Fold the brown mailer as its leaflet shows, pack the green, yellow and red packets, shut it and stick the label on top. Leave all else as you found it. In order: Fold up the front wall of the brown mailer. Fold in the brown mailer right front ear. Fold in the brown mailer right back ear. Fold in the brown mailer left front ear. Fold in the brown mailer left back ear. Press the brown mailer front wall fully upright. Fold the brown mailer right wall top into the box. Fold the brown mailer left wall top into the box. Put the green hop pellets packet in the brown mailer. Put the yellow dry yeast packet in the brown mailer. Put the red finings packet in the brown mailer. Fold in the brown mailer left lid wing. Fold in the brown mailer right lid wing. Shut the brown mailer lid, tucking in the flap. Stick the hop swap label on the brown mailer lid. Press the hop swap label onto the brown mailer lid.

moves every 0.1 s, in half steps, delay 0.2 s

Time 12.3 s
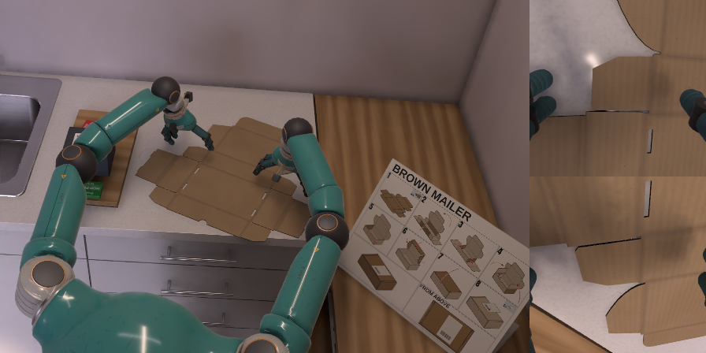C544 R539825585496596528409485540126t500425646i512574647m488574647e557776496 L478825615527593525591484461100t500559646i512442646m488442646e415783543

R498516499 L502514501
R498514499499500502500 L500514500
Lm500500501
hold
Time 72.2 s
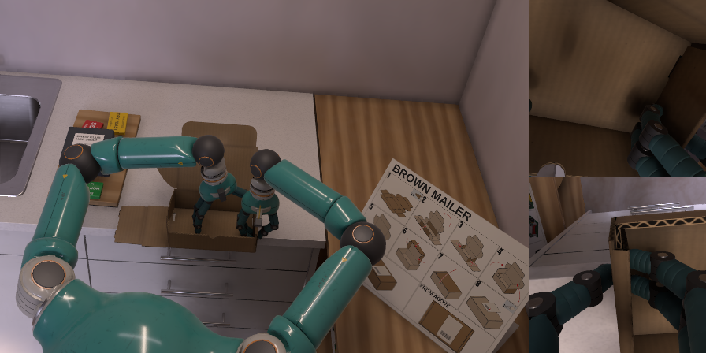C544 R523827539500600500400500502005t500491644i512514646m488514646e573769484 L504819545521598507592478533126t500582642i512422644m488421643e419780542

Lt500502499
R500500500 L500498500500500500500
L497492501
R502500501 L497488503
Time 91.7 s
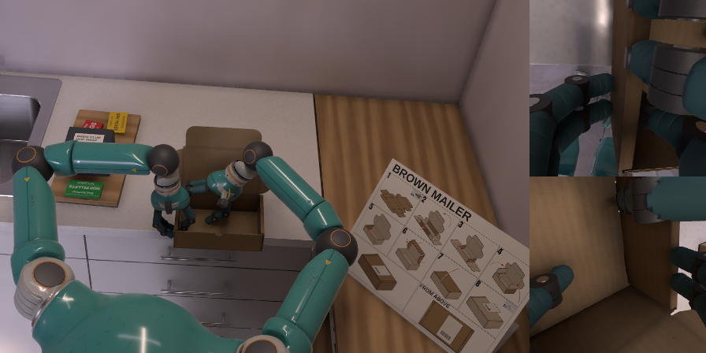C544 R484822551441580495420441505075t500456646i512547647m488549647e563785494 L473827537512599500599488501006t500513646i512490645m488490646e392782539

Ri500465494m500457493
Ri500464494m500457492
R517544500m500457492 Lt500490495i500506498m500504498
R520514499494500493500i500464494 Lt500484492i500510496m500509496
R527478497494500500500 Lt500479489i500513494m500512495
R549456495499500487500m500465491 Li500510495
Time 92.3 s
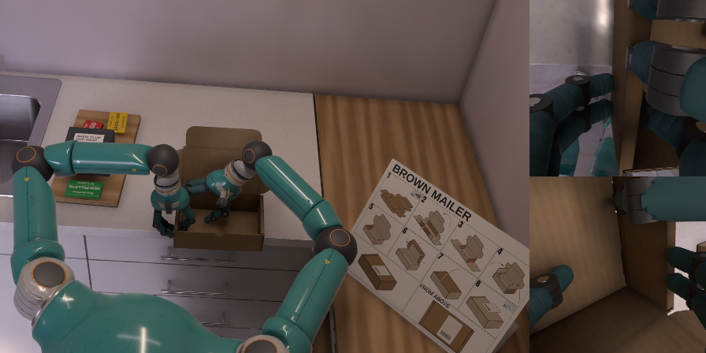C544 R484820551439579495420440506066t500456646i512538647m488539647e564785494 L474827537513599500599487501005t500514646i512492645m488491645e393782539

R570442490505500470500i500484495m500474492e513434483 Li500505498
R573432480506498460500i500518504m500509503e508416479 L498500499500498504500i500508496m500513494
R575438477507500458500i500527505m500526507e507422475 L501502498499498508500i500511496
R584450476506504462500i500526504m500528506e517440470 L504502501498498510500
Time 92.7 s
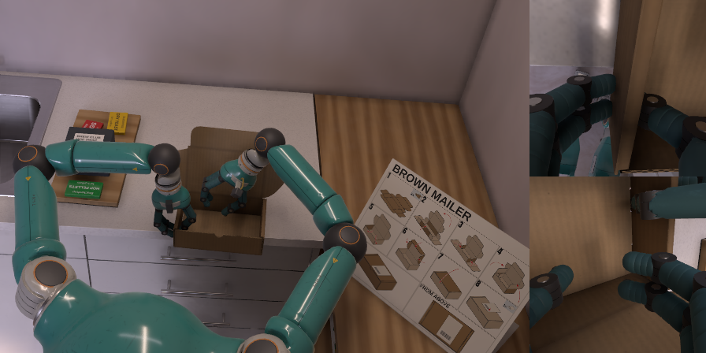C544 R498809549454588496411454505039t500456646i512515642m488508640e567774491 L473827537511599500599489501004t500512645i512492644m488490645e393781539

R589464473500506470500i500516501m500520503e528460466 L504504501500500511500
R590472470498510478500m500515501e536470460 L503502499500500511500
R592480466498514482500e545480455 L499502504500500511500
R592484459497514484500i500502500e546482451 L482504525500504506500
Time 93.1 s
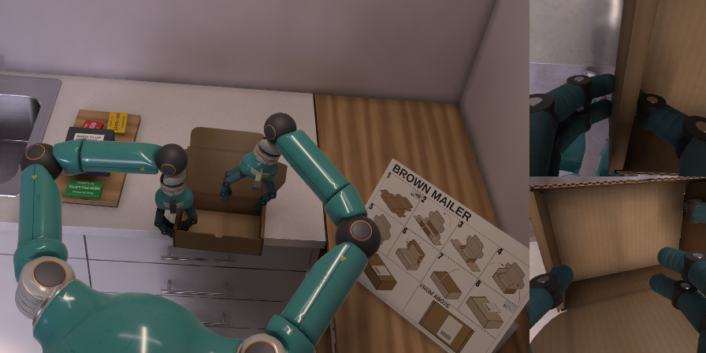C544 R517800543475597500403475508066t500456646i512541646m488537647e573763483 L474827537503600500600497502004t500512645i512492644m488490645e398780541

R588484454497514486500 L467502549499508502500
R577486443497514486500 L459502559500510500500
R570490432497514486500 L458502561500512500500
R568490425497514486500 L458502561500512500500
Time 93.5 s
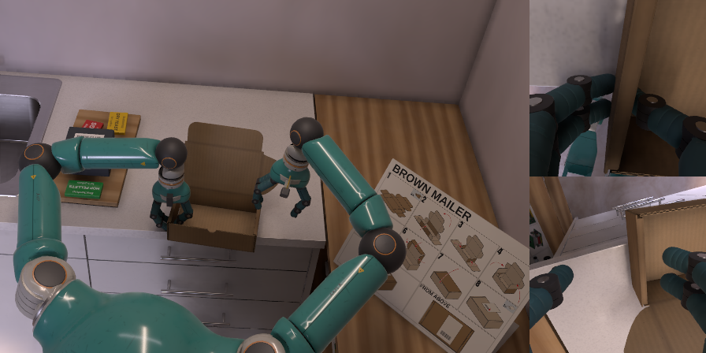C544 R536797532486599501403486520070t500456646i512543646m488542647e583760471 L468827546500600500600500497004t500512645i512492645m488490645e394781540

R568490425497514486500e539488429 L458502561500512500500
R563490429497512486500 L458502561500510500500
R556490435496512488500 L458502561500510500500
R534494461498508493500 L458502561500512500500
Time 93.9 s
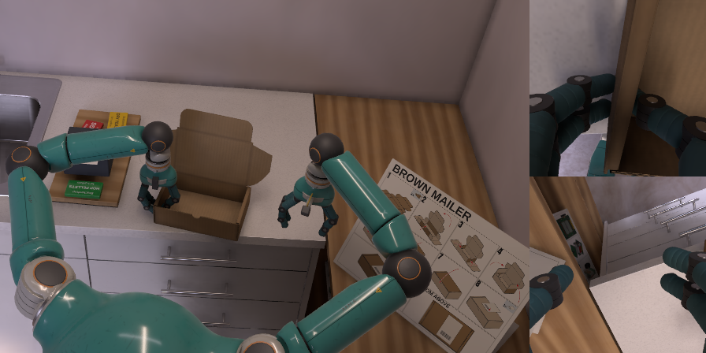C544 R551794516497600500405497530070t500456646i512543646m488543647e592759456 L459827559500600500599500488004t500512645i512492645m488490645e388781538

R511500489499502497500 L459502559500512500500
R500502500 L461502558500510500500
L466502551502508501500
L478502530
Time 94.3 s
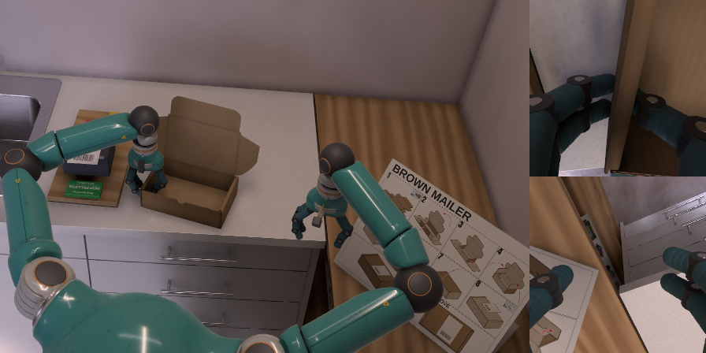C544 R556794511500600500406500533070t500456646i512543646m488543647e594759451 L450827572501600499598499479004t500512645i512492645m488489645e385782537

L492502510499502502500
hold
L501502498500500500500
hold
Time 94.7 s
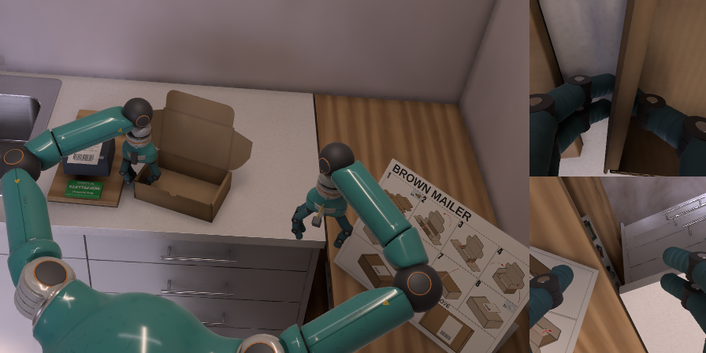C544 R556794511500600500406500533070t500456646i512543646m488543647e594759451 L448827576500600500597500477004t500512645i512492645m488489645e385782537

hold
Rt500496500i500504500m500505500 Lt500485493i500508497m500511495
Rt500488500i500513500m500513500 Lt500495498i500503499m500504499
Rt500482500i500518500m500518500 Lt500501500i500499500m500499500
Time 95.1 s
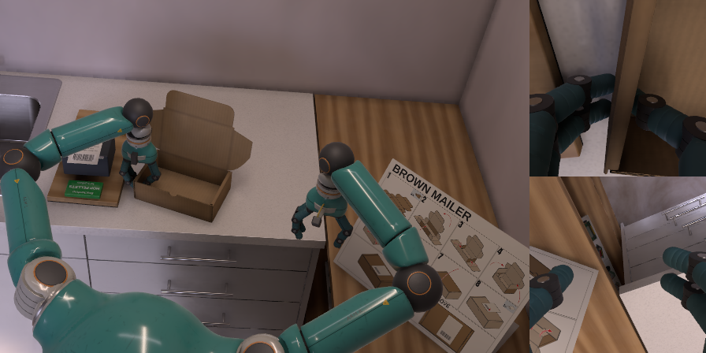C544 R556794511500600500406500533071t500455646i512543646m488543647e594759451 L448827576500600500597500477004t500512645i512492645m488489645e385782537

Lt500502500i500498500m500498500
Lt500503500i500497500m500497500
L502502501t500504500i500496500m500496500
Lt500513500i500487501m500488500
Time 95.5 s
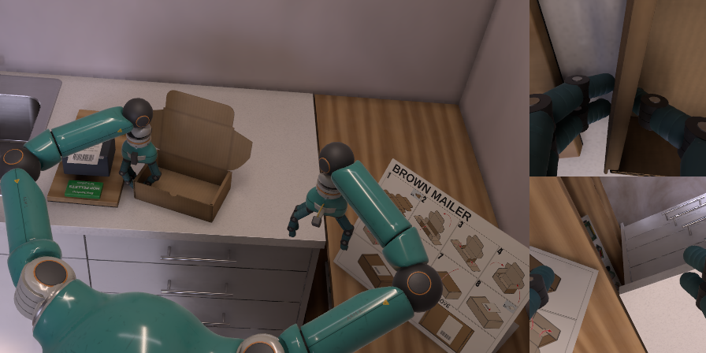C544 R556794511500600500406500533105t500438646i512560647m488560647e594759451 L448827576500600500597500477009t500514645i512489645m488487646e385782537

Lt500520500i500479501m500480500
L500500500t500518500i500479501m500481500
Lm500487501
Lt500505500
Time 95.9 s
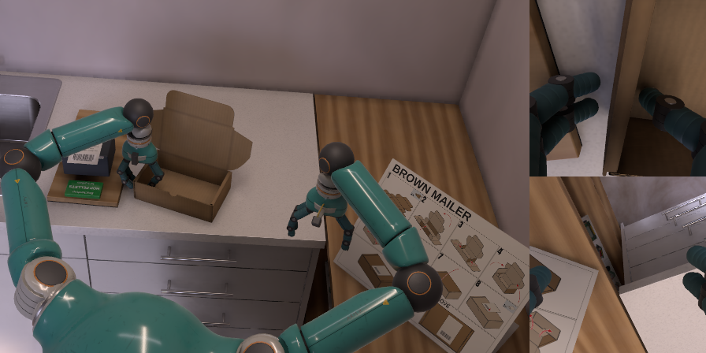C544 R556794511500600500406500533107t500437646i512561646m488561647e594759451 L448827576500600500597500477044t500532645i512471646m488470646e385782537

hold
Lm500499500
hold
L500496500
L500480500
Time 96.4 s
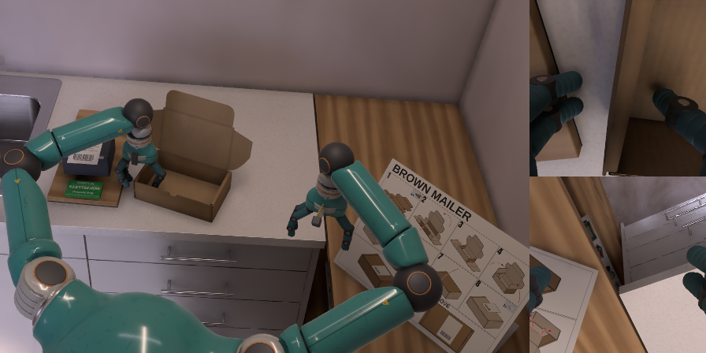C544 R556794511500600500406500533107t500437646i512561646m488561647e594759451 L448827576500600500597500477055t500537645i512465646m488464647e385782537

L500460500
L500450500
L500450500
L500452500e507474498
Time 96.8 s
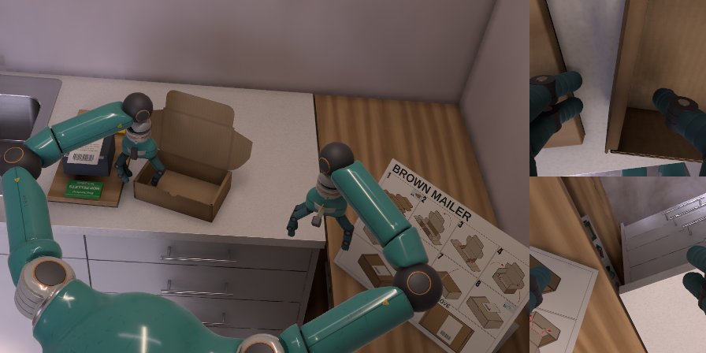C544 R556794511500600500406500533107t500437646i512561646m488561647e594759451 L448820576500600500597500477055t500537645i512465646m488464647e386779537

Re500500500 L496450499e505462493
L472442490500498500500e483454483
L448438472500496500500e456454469
L457454439500492500500e444462462
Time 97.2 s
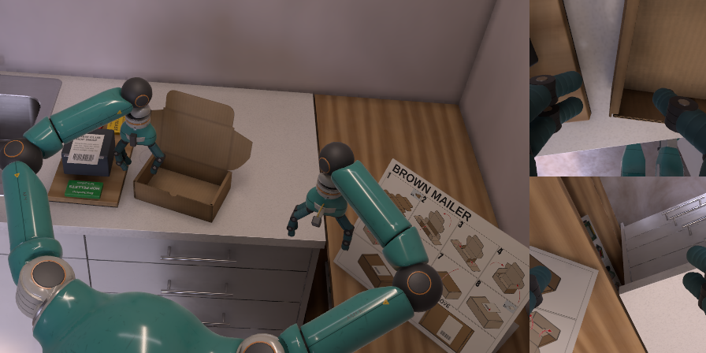C544 R556794511500600499406500533107t500437646i512561646m488561647e594759451 L445809575500600500597500477055t500537645i512465646m488464647e385772535

R500500500 L476480410500486500500
L491492398500484500500
L496496396498484499500
L498496397498482499500
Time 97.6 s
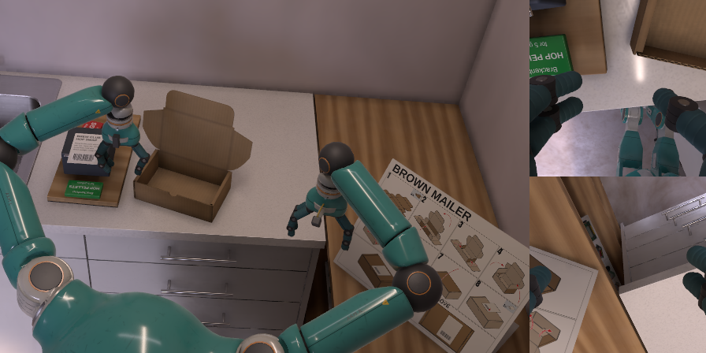C544 R556794511500600500406500533107t500437646i512561646m488561647e594759451 L439802558500600501599500486055t500537645i512465646m488464647e374766527

L496498396498482499500
L497498399498484499500
L497498409498486499500e481484476
L499500446498490499500
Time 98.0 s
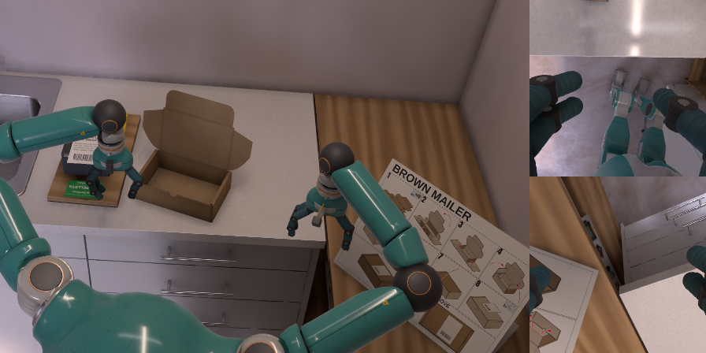C544 R556794511500600500406500533107t500437646i512561646m488561647e594759451 L437802536500600501600500499055t500537645i512465646m488464647e366765521

L501500481
hold
hold
hold
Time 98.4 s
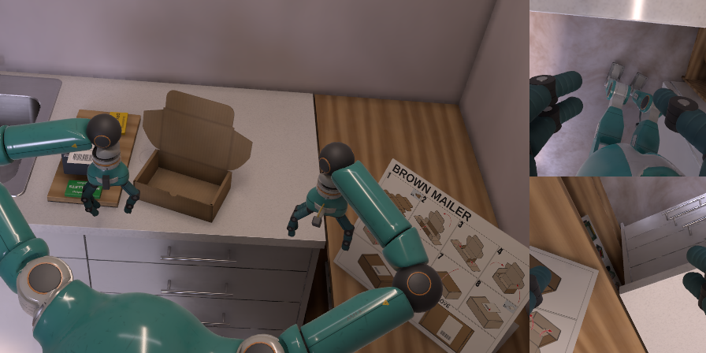C544 R556794511500600500406500533107t500437646i512561646m488561647e594759451 L437801529500600500600500503055t500537645i512465646m488464647e365763519

hold
B501501500
B504506500
B509513500
B514520500
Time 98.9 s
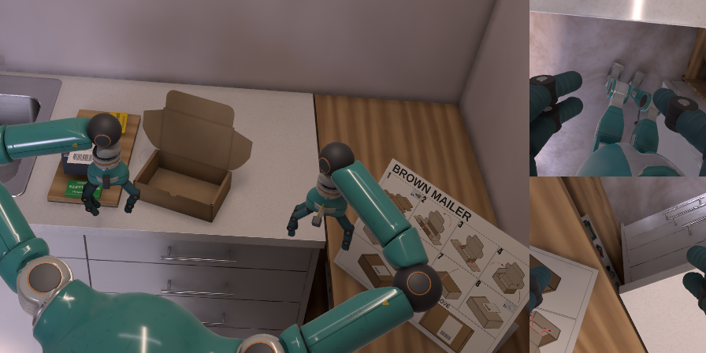C544 R555794512500600500406500533107t500437646i512561646m488561647e594759452 L436801530500600500600500503055t500537645i512465646m488464647e364763520

B518525500
B521529500
B522532499
B523534499
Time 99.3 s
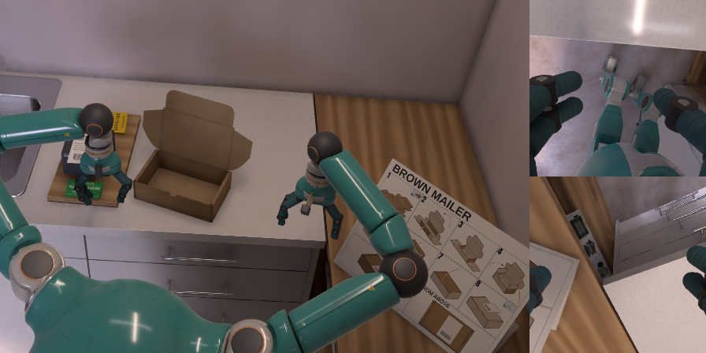C544 R548794523500600500406500533107t500437646i512561646m488561647e586759463 L429801540500600500600500503055t500537645i512465646m488464647e357763531

B524534500
B523532500
B521529500
B517525500
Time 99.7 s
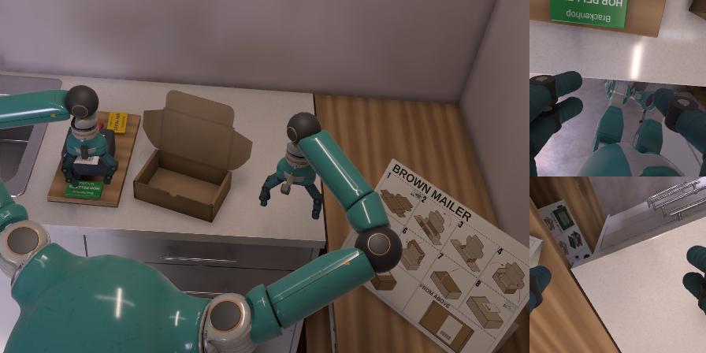C544 R537794537500600500406500533107t500437646i512561646m488561647e576759477 L419802555501600500600499503055t500537645i512465646m488464647e347763545

B514520500
B510514500
B505507500
hold
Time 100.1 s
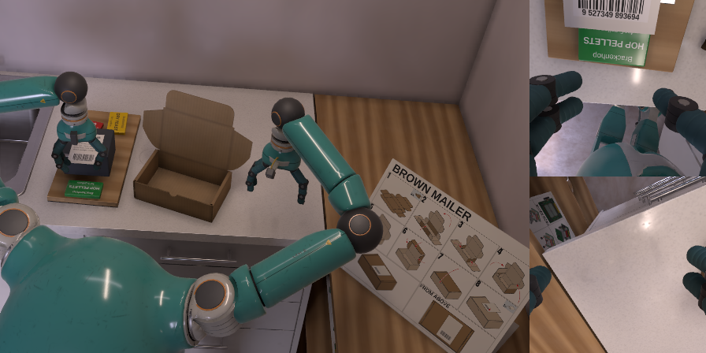C544 R531794546500600499406500533107t500437646i512561646m488561647e569759486 L412802564501600500600499503055t500537645i512465646m488464647e340763554

hold
hold
hold
hold
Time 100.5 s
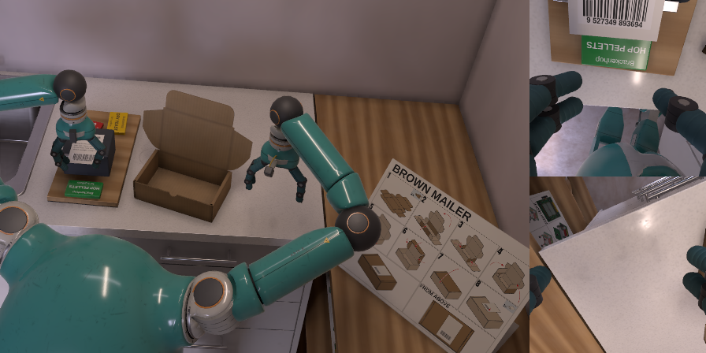C544 R531794546500600500406500533107t500437646i512561646m488561647e569759486 L412801564500600500600500503055t500537645i512465646m488464647e340763555

L499518502t500509500i500491501m500492500
L499534502t500517500i500483501m500483500
L499540504t500522500i500478500m500478500
L499538504
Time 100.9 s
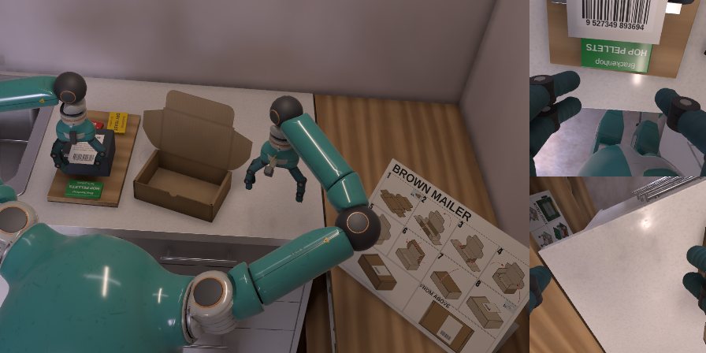C544 R531794546500600500406500533107t500437646i512561646m488561647e569759487 L412805564500600500600500503070t500545646i512457647m488457647e339764555

L499534502
L499528502499502502500
L499516502i500498500
L500506500500500500500
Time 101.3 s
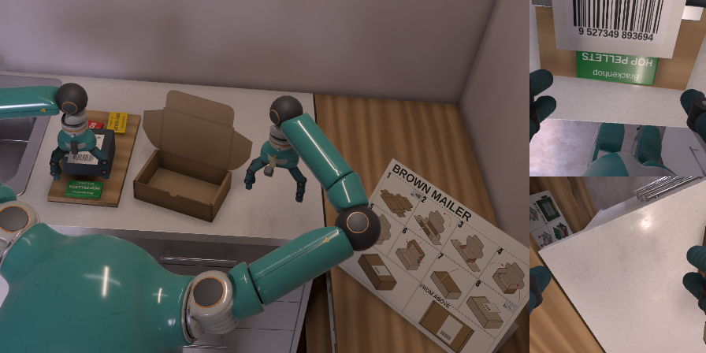C544 R531794547500600500406500533107t500437646i512561646m488561647e569759487 L412813565500600500600500502101t500560646i512442647m488441647e338766555

L500500500
hold
hold
hold
hold
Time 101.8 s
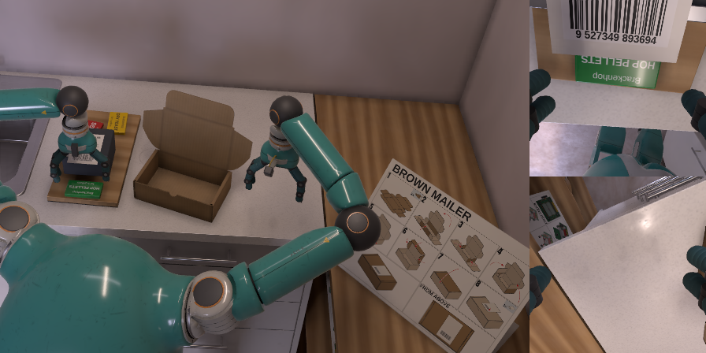C544 R531794547500600500406500533107t500437646i512561646m488561647e569759487 L412813565500600500600500502102t500560645i512440647m488441647e338767555

L502498501
hold
L501500498
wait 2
L500514500500486500500
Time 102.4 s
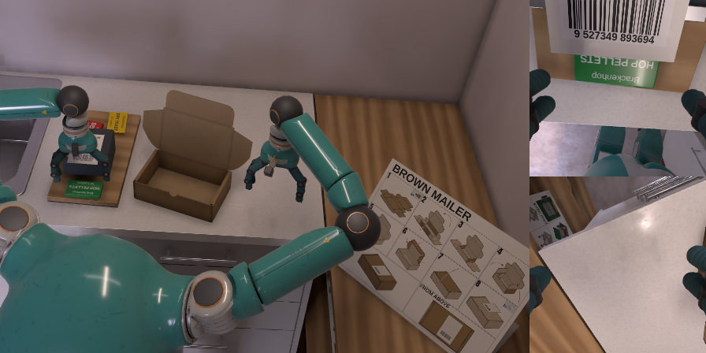C544 R531794547500600500406500533107t500437646i512561646m488561647e569759487 L412813565500600500600500502102t500560645i512440647m488441647e338767555

L501528498500474500500
L503534497500470500500
L503536497500472500500
L501534498500482500500
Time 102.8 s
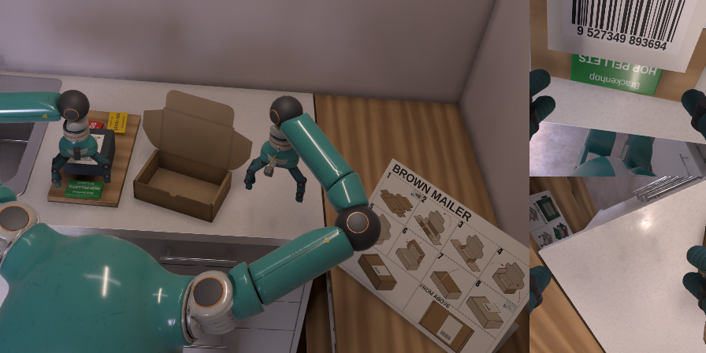C544 R531794547500600500406500533107t500437646i512561646m488561647e569759487 L412818565500600500598500518102t500560645i512440647m488441647e338768555

L501532498
L500528500
L500522500
L500512500
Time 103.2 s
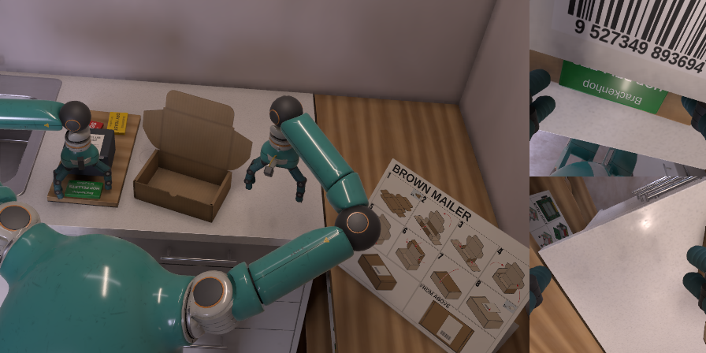C544 R531794547500600500406500533107t500437646i512561646m488561647e569759487 L413825564500600500597500526102t500560645i512440647m488441647e338770556

hold
hold
Lt500491500i500509500m500508500
L500500500t500487500i500512500m500511500
Li500513500m500511500
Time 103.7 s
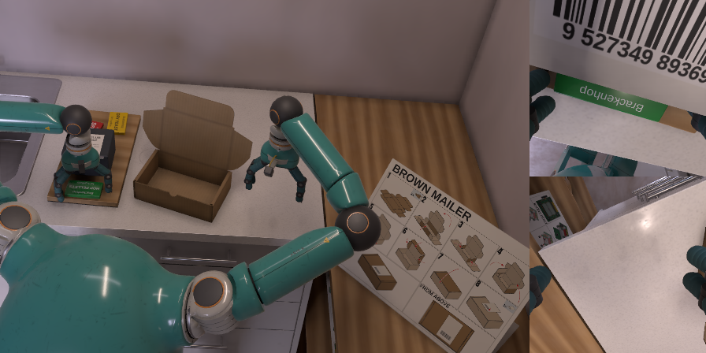C544 R531794547500600500406500533107t500437646i512561646m488561647e569759487 L413826564499600500597501526101t500559645i512441646m488442647e338770556

Li500513500m500511500
Lt500504501i500502501m500499500
Lt500500501i500505501m500501500
Lt500495501i500507501m500502500
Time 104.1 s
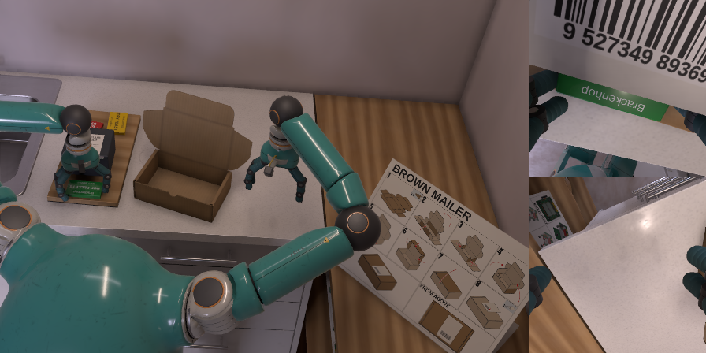C544 R531794547500600500406500533107t500437646i512561646m488561647e569759487 L413826564500600500597500526084t500552645i512448646m488454647e338770556

Lt500492500i500508500m500504500
Lt500489500i500513500m500508500
Li500514500
Lt500490500i500515500m500506500
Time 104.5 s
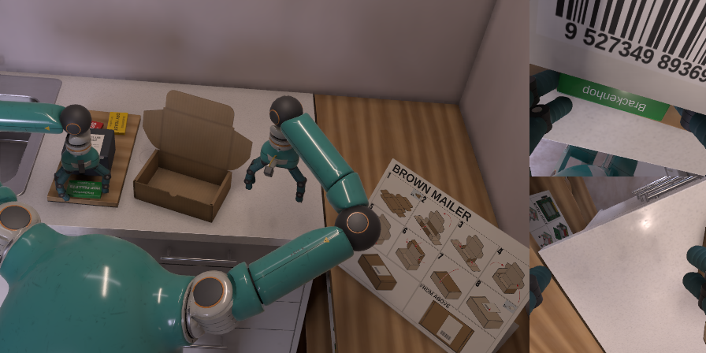C544 R531794547500600500406500533107t500437646i512561646m488561647e569759487 L412826564500600500597500526082t500552646i512448646m488457647e338770556

Li500516500m500504500
Lt500489499i500517499m500503499
Lm500503499
L500498500
L501486498
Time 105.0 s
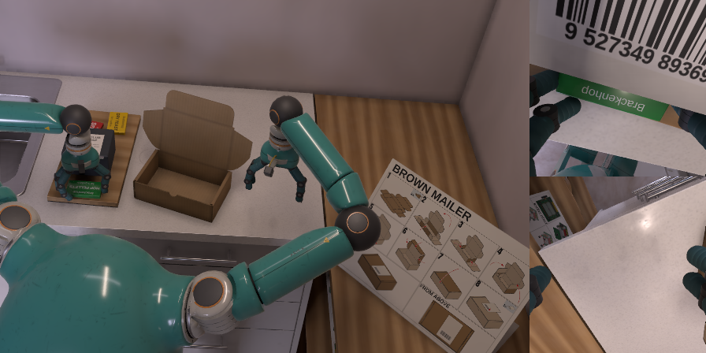C544 R531794547500600500406500533107t500437646i512561646m488561647e569759487 L412826564500600500597501526077t500550646i512448646m488463647e338770556

L501470492
L508446479e508474496
L518424468
L543424477500502500500
